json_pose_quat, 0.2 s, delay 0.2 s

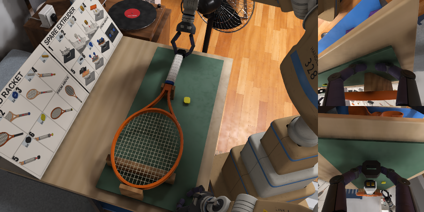R 359 -543 48, 28 50 -82, -87 50 0, 36, tips 0 -26 146, 0 27 146. L 538 128 9, 29 -50 -82, 87 50 0, 16, tips 0 17 130, 0 -16 130. Base. Camera 696 386 975, -14 -56 -82, -97 23 0
{"right": {"position": [0.359, -0.543, 0.048], "rotation": [0.259, -0.478, 0.825, 0.151], "gripper": 0.036, "thumb": [0.000, -0.026, 0.146], "index": [0.000, 0.027, 0.146]}, "left": {"position": [0.538, 0.128, 0.009], "rotation": [0.263, 0.476, 0.826, -0.150], "gripper": 0.016, "thumb": [0.000, 0.017, 0.130], "index": [0.000, -0.016, 0.130]}, "base": [0.000, 0.000, 0.000]}

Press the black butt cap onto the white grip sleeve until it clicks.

{"right": {"position": [0.363, -0.537, 0.065], "rotation": [0.263, -0.470, 0.829, 0.152], "gripper": 0.021, "thumb": [0.000, -0.010, 0.141], "index": [0.000, 0.003, 0.138]}, "left": {"position": [0.537, 0.128, 0.004], "rotation": [0.261, 0.476, 0.826, -0.151], "gripper": 0.032, "thumb": [0.000, 0.026, 0.135], "index": [0.000, -0.023, 0.134]}}
